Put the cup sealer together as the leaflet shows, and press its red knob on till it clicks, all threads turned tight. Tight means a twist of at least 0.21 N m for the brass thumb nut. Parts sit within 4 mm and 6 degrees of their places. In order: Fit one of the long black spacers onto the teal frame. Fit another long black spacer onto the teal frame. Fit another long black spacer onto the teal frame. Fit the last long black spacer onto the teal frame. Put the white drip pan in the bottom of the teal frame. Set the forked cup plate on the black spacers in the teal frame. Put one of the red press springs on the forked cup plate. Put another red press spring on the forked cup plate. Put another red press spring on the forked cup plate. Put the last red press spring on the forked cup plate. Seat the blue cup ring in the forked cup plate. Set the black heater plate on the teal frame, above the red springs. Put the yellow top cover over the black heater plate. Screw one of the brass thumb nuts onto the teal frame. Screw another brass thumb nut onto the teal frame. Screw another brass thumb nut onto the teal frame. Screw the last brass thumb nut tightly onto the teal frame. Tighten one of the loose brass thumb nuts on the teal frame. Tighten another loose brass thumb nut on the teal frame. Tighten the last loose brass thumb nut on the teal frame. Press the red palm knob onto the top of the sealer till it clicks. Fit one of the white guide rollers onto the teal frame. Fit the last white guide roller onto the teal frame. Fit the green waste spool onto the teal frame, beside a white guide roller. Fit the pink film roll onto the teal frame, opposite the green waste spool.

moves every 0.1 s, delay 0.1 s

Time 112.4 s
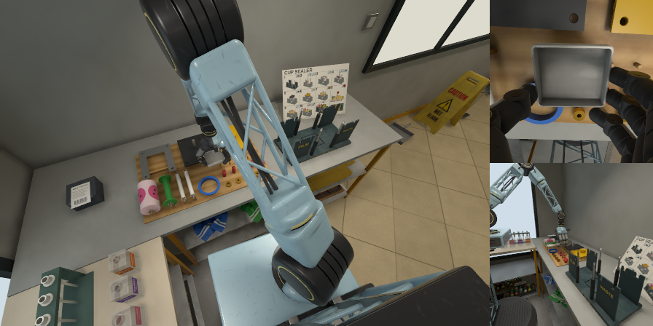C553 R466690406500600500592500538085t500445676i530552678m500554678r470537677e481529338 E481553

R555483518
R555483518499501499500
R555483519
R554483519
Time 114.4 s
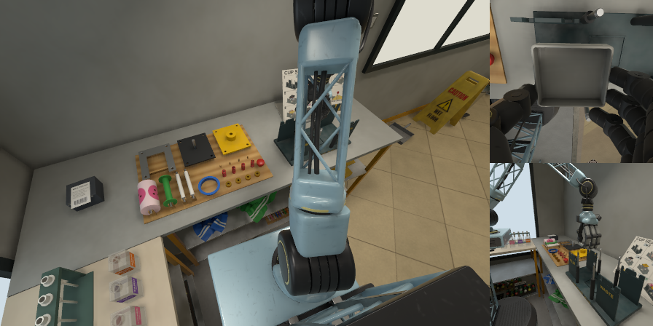C553 R579658444500600499593500537085t500445676i530552678m500554678r470537677e534528358 E481553

R546527516
R536540512
R524551507
R514556504
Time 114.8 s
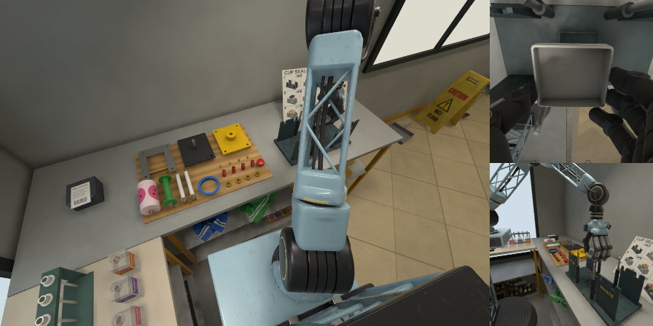C553 R595673449500600499593500537085t500445676i530553678m500554678r470537677e543539369 E481553

R505557502
R501553501
R499545499
R499536499
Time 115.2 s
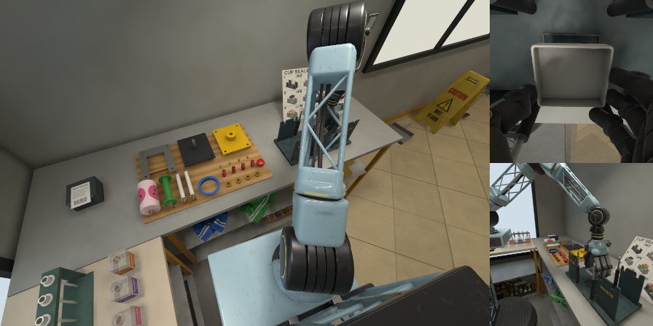C553 R596695450501600499593500537085t500445676i530553678m500554678r470537677e547550378 E481553

R499524499
R499514499
R499505500
hold
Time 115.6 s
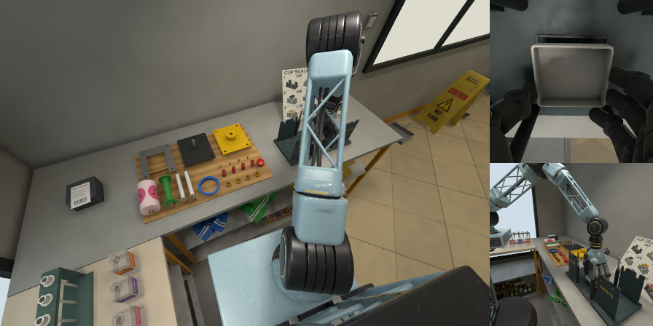C553 R596702450501600499593499537085t500445676i530553678m500554678r470537677e548554381 E481553

R500500500
hold
hold
R500504500
R500508501501500501500
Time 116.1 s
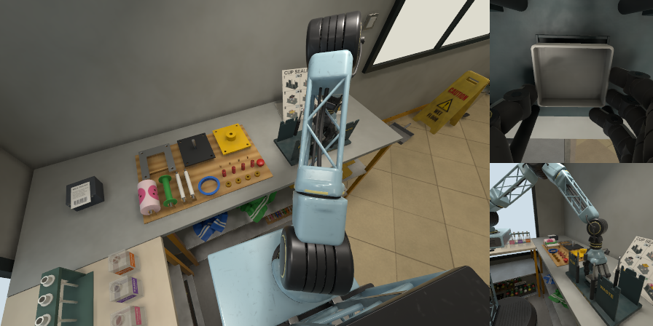C553 R596703450501600499593499537085t500445676i530553678m500554678r470537677e548554381 E481553

R499510501
R500508500
R499505500501500500500
hold
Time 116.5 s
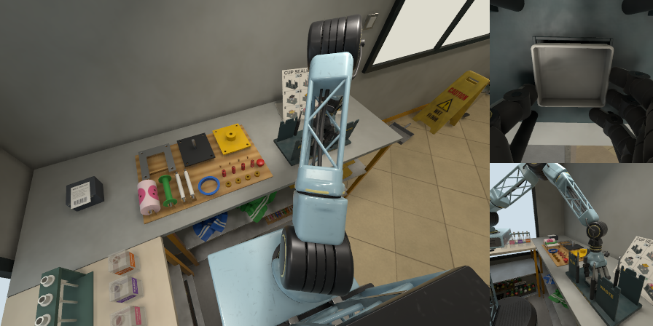C553 R596706450500600500593500537085t500445676i530553678m500554678r470537677e550556382 E481553

hold
R499499500
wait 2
R500500500
R500502500
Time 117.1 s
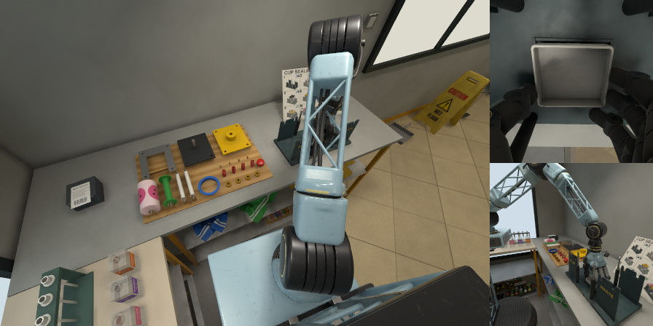C553 R596706450500600501593499537085t500445676i530553678m500554678r470537677e550556382 E481553

R500504500
R500504500
R500503500
R500503500
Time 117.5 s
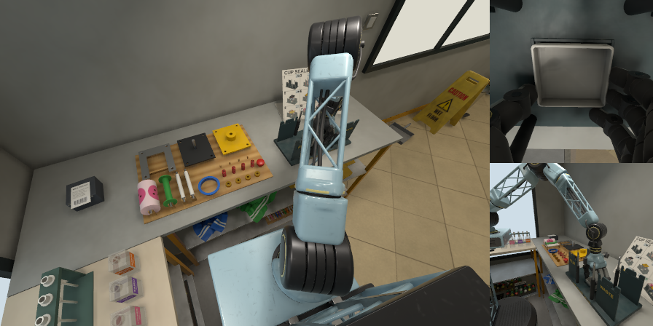C553 R596708450500600501593500537085t500445676i530553678m500554678r470537677e550557383 E481553

R500503500
R500503499
R500503499
R500503499
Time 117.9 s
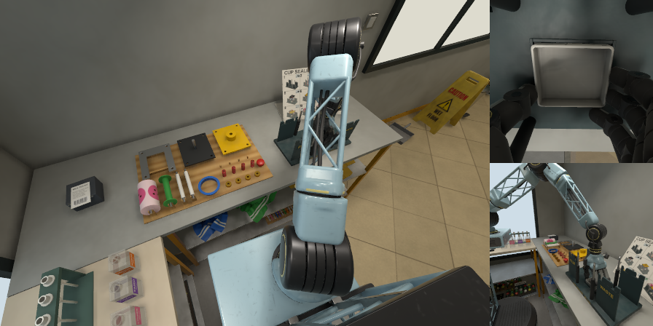C553 R596709450500600501593499537085t500445676i530553678m500554678r470537677e550558383 E481553

R500499500
hold
R500500500
hold
hold
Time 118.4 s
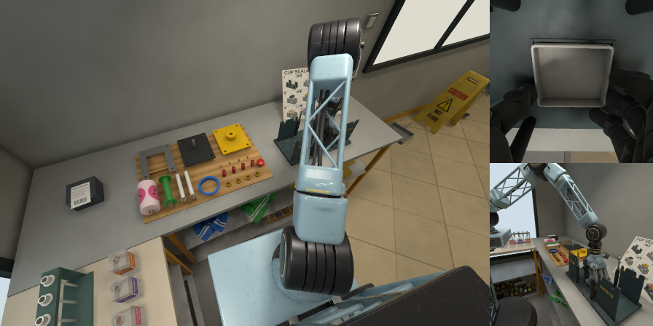C553 R596709450500600501593499537086t500444676i530553678m500554678r470537677e550558383 E481553

hold
Rt500506500i500495500m500495500
Rt500500499i500499500m500499500
Rt500499500i500501500m500501500r500501500
hold
Rt500500501i500501500m500501500r500502500
Rt500499500i500502500m500502500r500502500
Rt500496500i500505500m500505500r500506500
Rt500492500i500508500m500507500r500512501
Rt500494500i500505500m500505500r500515501
